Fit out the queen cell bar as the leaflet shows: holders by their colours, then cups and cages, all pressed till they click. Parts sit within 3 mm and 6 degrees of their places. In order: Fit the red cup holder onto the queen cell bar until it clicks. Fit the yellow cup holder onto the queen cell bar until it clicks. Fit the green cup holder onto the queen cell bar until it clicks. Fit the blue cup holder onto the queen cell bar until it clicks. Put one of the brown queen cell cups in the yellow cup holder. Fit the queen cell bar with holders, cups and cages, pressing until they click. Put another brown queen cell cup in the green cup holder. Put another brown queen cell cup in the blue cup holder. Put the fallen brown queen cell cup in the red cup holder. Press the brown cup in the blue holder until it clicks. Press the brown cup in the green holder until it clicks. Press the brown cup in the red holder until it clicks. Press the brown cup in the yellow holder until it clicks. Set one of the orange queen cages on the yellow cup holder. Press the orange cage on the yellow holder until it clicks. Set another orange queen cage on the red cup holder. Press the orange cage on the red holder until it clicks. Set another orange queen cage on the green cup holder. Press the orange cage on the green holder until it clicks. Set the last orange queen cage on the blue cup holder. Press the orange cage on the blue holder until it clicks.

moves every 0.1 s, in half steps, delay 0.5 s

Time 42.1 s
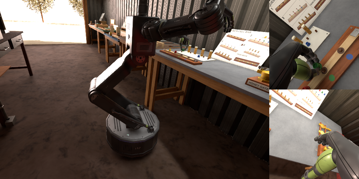C527 R622511473500600500598500520096t515488623i521606624m504606625r487607622l472604602e573499405 L612558571506600500400506493012t515467625i523440625m506439626r490458559l479459554e552510640

L498514504502500501500t501488496i499505499m500506497
L501526507503500503500t501482494i499508498m499509496r499499499l500499499
L501524507i498508497m499510495r499499498l500499498
L498518504m499510496r500499497
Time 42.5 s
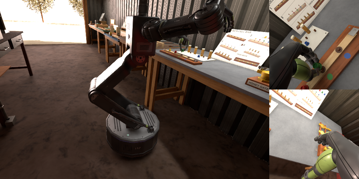C527 R622511473500600500598500520096t515488623i521606624m504606625r487607622l472604602e573499405 L611558570505600500400505493013t515468625i524440625m506440625r490459560l479460554e553510639

L497514501l500499498
L498512499r500499498
L498510499
L497514501t501482494
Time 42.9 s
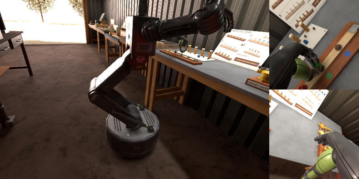C527 R622511473500600500598500520096t515488623i521606624m504606625r487607622l472604602e573499405 L612562571504600502400504493010t516466624i524441625m506440625r490458559l478459554e553512639

L497520501t501480492i499508497m500511495
L499526502t501477491i499510496m500512494
L499532502t501476491
L497536503i498509497
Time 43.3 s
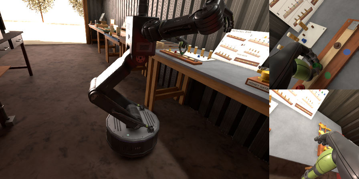C527 R621511473500600500598500520096t515488623i521606624m504606625r487607622l472604602e573499405 L612565571504600502400504493010t516466624i523441625m505440625r490457557l478458552e553514639

L497528501t503475490
L497524501
L497516501
L499504502
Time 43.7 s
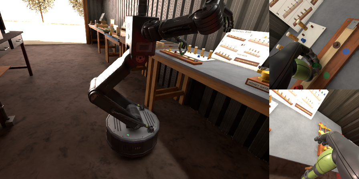C527 R621511473500600500598500520096t515488623i521606624m504606625r487607622l472604602e573499405 L612567571505600502400505493009t516466624i524443624m505441624r490457556l478458551e553515639

L499498502
L499494502
L499494502
L499494502t501479492i499507497m500511496r500500499l500500499
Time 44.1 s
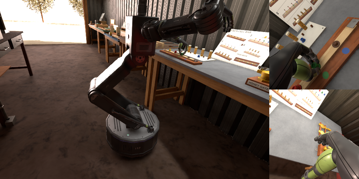C527 R621511473500600500598500520096t515488623i521606624m504606625r487607622l472604602e573499405 L612568571505600502400506493009t516466624i523443624m505441624r490457556l478458551e553516639

Lt501482494i499506498m500509497
Lt501479492i498507497m500510496
Lt501483494i498506498m500508497
Lt500494498i500502499m500503499
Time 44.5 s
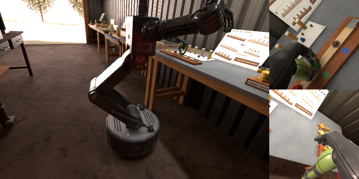C527 R622511473500600500598500520096t515488623i521606624m504606625r487607622l472604602e573499405 L611568571503600502400504493009t516465624i523443624m505440624r490457556l478458551e553515639

Lt500501500i501499500m500499500
Lt500503500i500497500m500497500
Lt500504500i500495500m500495500
Lt499507500i500490501m501491500r500502503l501502503
Li500493501m501494500r500502506l501502505
Lt499503500r500501504l501501504
Lr500501506l501501505
Li500499500
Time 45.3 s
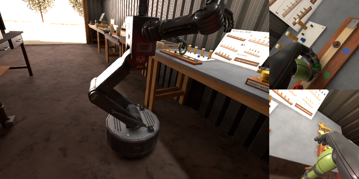C527 R622511473500600500598500520096t515488623i521606624m504606625r487607622l472604602e573499405 L612567571504600502400504493014t516469625i524441624m505439625r490457556l478458551e553515639

L497496501r500500504l500500503
L497478501r500500502l500500502
L507460503
L545466513500502500500e508478492
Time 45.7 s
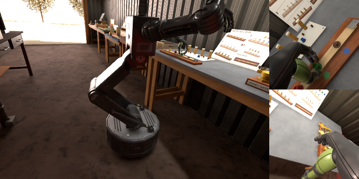C527 R622511473500600500598500520096t515488623i521606624m504606625r487607622l472604602e573499405 L612567571504600502400504493028t515475624i524433625m506432625r490459560l478460555e553515639

L581482524500504500500
L599492532498504499500
L604498532499504497500
L602498531
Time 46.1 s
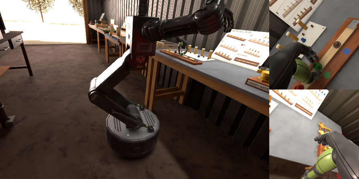C527 R622511473500600500598500520096t515488623i521606624m504606625r487607622l472604602e573499405 L612565571504600502400504493028t515475624i524432625m506432625r490460565l479461559e553514639

L599498532499504497500
L590500528
L577506524499502497500
L548514514499502497500
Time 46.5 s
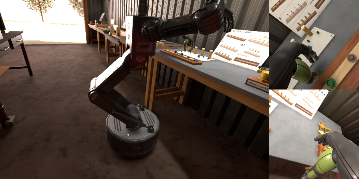C527 R622511473500600500598500520096t515488623i521606624m504606625r487607622l472604602e573499404 L627560576503600501400503495028t515475624i524432625m506432625r490460566l479461560e556511637

L523518508
L507512503
hold
hold
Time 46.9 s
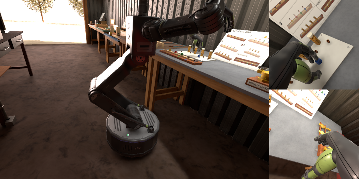C527 R622511473500600500598500520096t515488623i521606624m504606625r487607622l472604602e573499404 L649561582504600501400504497028t515475624i524432625m506432625r490460566l479461560e563513631

hold
L497514503
L497530503
L497534501
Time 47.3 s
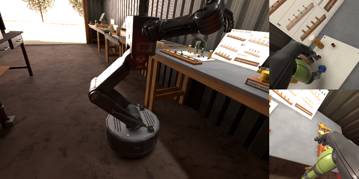C527 R622511473500600500598500520096t515488623i521606624m504606625r487607622l472604602e573499404 L656564584505600500400505498028t515475624i524432625m506432625r490460566l479461560e566515628

L497528501
L497520501
L497510501
L497504501
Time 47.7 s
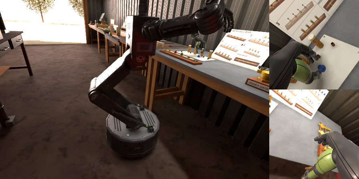C527 R622511473500600500598500520096t515488623i521606624m504606625r487607622l472604602e573499404 L656566584505600500400505498028t515475624i524432625m506432625r490460566l479461560e566516628

hold
hold
Lt500494500i500505500m500504500
hold
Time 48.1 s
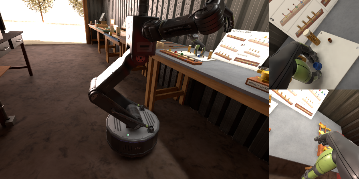C527 R622511473500600500598500520096t515488623i521606624m504606625r487607622l472604602e573499404 L656572584505600500400505498028t515475624i524432625m506432625r490460566l479461560e566519628

Lt500495500i500505500m500504500
Lt500495500i500505500m500504500
Lt500496500i500505500m500504500
Lt500495500i500505500m500505500
Lt500498500i500501500m500501500
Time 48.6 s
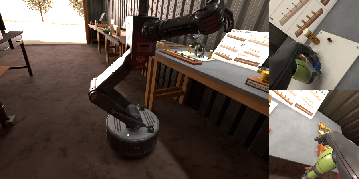C527 R622511473500600500598500520096t515488623i521606624m504606625r487607622l472604602e573499404 L656573584505600500400505498026t515474625i524433625m506432625r490460566l479461560e566519628

Lt501494498i499502499m500501499r500500499l500500499
L497496501t501493498r500500497l501500497
L497480501t501492498i499505499m500504499
L494462498t500493498r500500497l501500497
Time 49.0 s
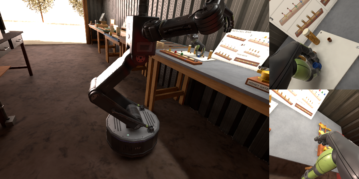C527 R622511473500600500598500520096t515488623i521606624m504606625r487607622l472604602e573499404 L656573584505600500400505498014t515467625i524439626m506438625r490460566l479461560e566519628

L478454480r500500497
L456454459l500499498
L439464445
L431476438r500499499l500499499
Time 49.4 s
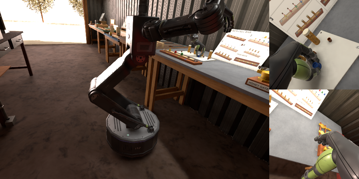C527 R622511473500600500598500520096t515488623i521606624m504606625r487607622l472604602e573499404 L656572584505600500400505498012t515466625i524440626m506438625r490460564l479461558e566519628

L428482434
L427482432e505482493
L427484432t501493498r499499499l500500499e509480489
L430486435
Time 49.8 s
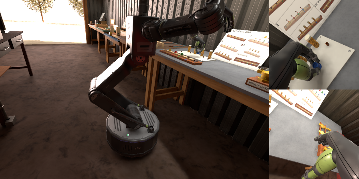C527 R622511473500600500598500520096t515488623i521606624m504606625r487607622l472604602e573499404 L650563578505600500400505498012t515466625i524441626m506439626r490460561l479460555e565515629

L438488443
L450492454
L465500470
L479504482
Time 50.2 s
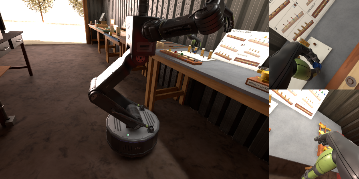C527 R622511473500600500598500520096t515488623i521606624m504606625r487607622l472604602e573499404 L634559564506600500400506498012t515466625i524441626m506439626r490459560l479460554e565512629

L488504493
hold
hold
hold
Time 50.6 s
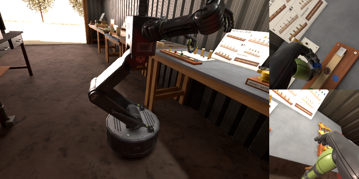C527 R622511473500600500598500520096t515488623i521606624m504606625r487607622l472604602e573499405 L622557552506600500400506498012t515466625i524441626m506439626r490459559l478460553e568509625

hold
hold
L498500504
hold
hold
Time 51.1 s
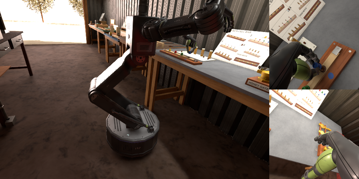C527 R622511473500600500598500520096t515488623i521606624m504606625r487607622l472604602e573499405 L620558550505600500400505498012t515466625i524441626m506439626r490459559l478460553e569509624

hold
L497510501500500496500t501487496i499507497m500507497
L497524501499500493500t502479493i498511496m500511495
L497526501t503474490i497513495m499513494r500499498l500499499
L497520501m499513494l500499498
L499514502r500499498
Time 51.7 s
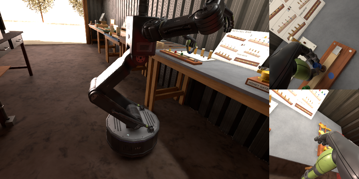C527 R622511473500600500598500520096t515488623i521606624m504606625r487607622l472604602e573499405 L620559551505600500400505498012t515466625i524441626m506439626r490459559l478460553e569509624

L498510499r500499498
L498510499
L499512502
L498518504
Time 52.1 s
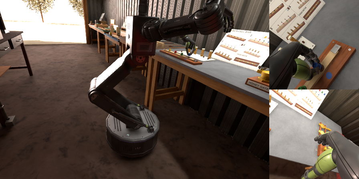C527 R622511473500600500598500520096t515488623i521606624m504606625r487607622l472604602e573499405 L620563551508600500400508498009t515465624i524442625m506439625r490458558l478459553e568512624

L498526504500500500500
L498532504
L498534504
L497530501
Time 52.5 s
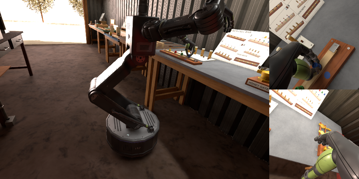C527 R621511473500600500598500520096t515488623i521606624m504606625r487607622l472604602e573499405 L620566550508600500400508498009t515465624i523442625m506440625r490457556l478459551e569513624

L497526501
L499514502
L499504502
L499498502
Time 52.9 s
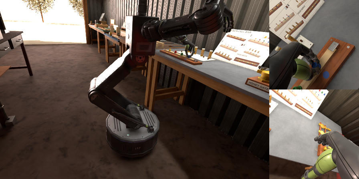C527 R621511473500600500598500520096t515488623i521606624m504606625r487607622l472604602e573499405 L620568550510600499400510498009t516465624i523443625m505440624r490457556l478459551e569515624

L499492502
hold
L497494501
Lt502474489m500512495
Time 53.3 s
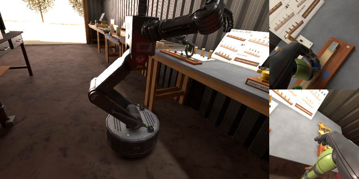C527 R621511473500600500598500520096t515488623i521606624m504606625r487607622l472604602e573499405 L620568550509600500400509498009t516465624i523443625m505440624r490457556l478459551e569515624

hold
Lt501480493i499509497m500509496
Lt500493498i500503499m500503499
Lt500501500i500499500m500499500
Lt500503500i499497500m500497500
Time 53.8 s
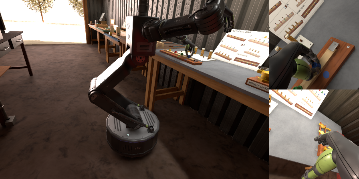C527 R622511473500600500598500520096t515488623i521606624m504606625r487607622l472604602e573499405 L620567550508600500400508498009t516465624i523442625m505440625r490457556l478459551e569514624

Lt500505500i500495500m500495500
Lt500509499i500490499m500491499r500501502l500501502
Lt499507500i500492500m501494500r500502506l501502505
Lt499504500m501498500r500501504l500501504
L499496502t499496500i500504500m501504500r500501507l501501506
L499482502i500505500m500505500
L499468508500498500500m500505500
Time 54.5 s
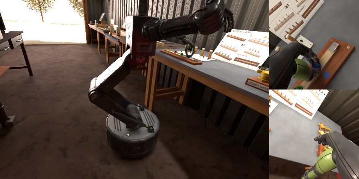C527 R622511473500600500598500520096t515488623i521606624m504606625r487607622l472604602e573499405 L620567550509600500400509498016t516468625i524439625m505436625r490457556l478459551e569514624

L500470539500494500500t501496499m500501500
L504480571500490500500t501488497i499505499m500504498r500500498l500500498
L508488593500486500500t500496499i500502499m500502499r500501500l501500500
L509494600499486502500t501490497i499506498m500506498r500500498l500499498
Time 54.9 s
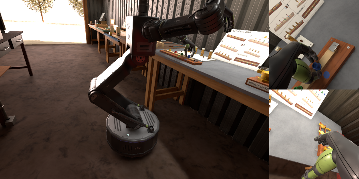C527 R622511473500600500598500520096t515488623i521606624m504606625r487607622l472604602e573499405 L620567550508600500400508498027t515474625i524432625m506432625r490459562l478461557e569514624

L509496600499486502500t499507502i501498501m500499502r500500502l500500501
L509496600500486500500
L509498600500486500500t499508502m500497501
L509500600499486502500m500499500
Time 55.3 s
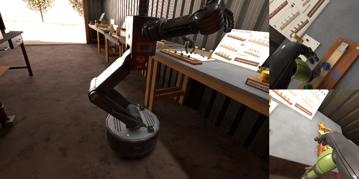C527 R622511473500600500598500520096t515488623i521606624m504606625r487607622l472604602e573499405 L621561558508600500401508494015t515467623i523437625m506436625r490459565l479461559e564511629

L510498598499486502500e454500526
L509498600500486500500e456496522
L509498600502486501500
L509500600502486501500
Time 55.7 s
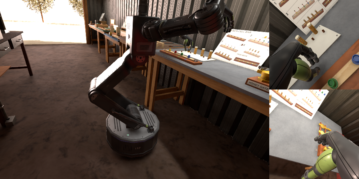C527 R622511473500600500598500520096t515488623i521606624m504606625r487607622l472604602e573499405 L624560580508600501402507483014t515467624i524438625m506438625r490460566l478461559e552512640

L511498596500486500500
L510502594500486500500
L506504581500488500500
L505506565500490500500
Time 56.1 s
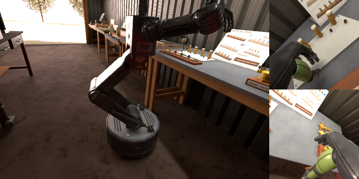C527 R622511473500600500598500520096t515488623i521606624m504606625r487607622l472604602e573499404 L626561602506600501404506473018t515470624i524437626m506437625r490460566l478461559e541512646

L503510538
L501514518502496501500
hold
L498502499
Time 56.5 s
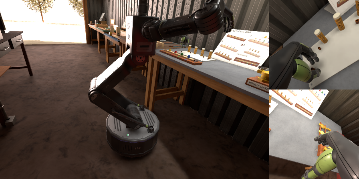C527 R622511473500600500598500520096t515488623i521606624m504606625r487607622l472604602e573499404 L629561623505600501407505463018t515470624i524437626m506437625r490460566l478461559e535513649

hold
hold
hold
hold
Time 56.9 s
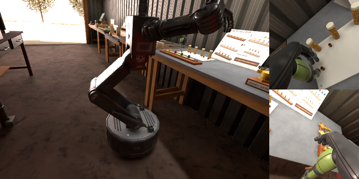C527 R621511473500600500598500520096t515488623i521606624m504606625r487607622l472604602e573499404 L630564633505600502409505459018t515470624i524437626m506437625r490460566l478461559e533515650

hold
L499496497
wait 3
L496512498
L496528498
